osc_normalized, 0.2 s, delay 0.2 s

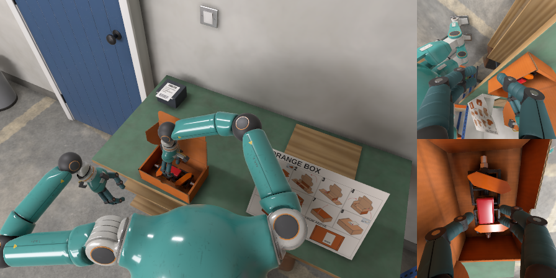R 455 122 78, 0 -1 -100, -87 49 0, 45, tips 0 -32 145, 12 31 147, -12 31 147. L 304 307 130, 1 -50 -87, 100 0 2, 36, tips 0 27 146, 12 -26 146, -12 -26 146. Base. Camera -242 -19 1161, 62 0 -79, 1 -100 1

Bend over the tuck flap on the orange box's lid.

[-0.259, -0.096, 0.157, 0.016, -0.104, 0.121, 0.28, 0.000, 0.000, 0.000, 0.000, 0.000, 0.000, 0.000, 0.000, 0.000, 0.000, 0.000, 0.000, 0.000, 0.000, 0.000, 0.43, 0.000, 0.000, 0.000, 0.000, 0.000, 0.000, 0.000, 0.000, 0.000, 0.000, 0.000, 0.000]
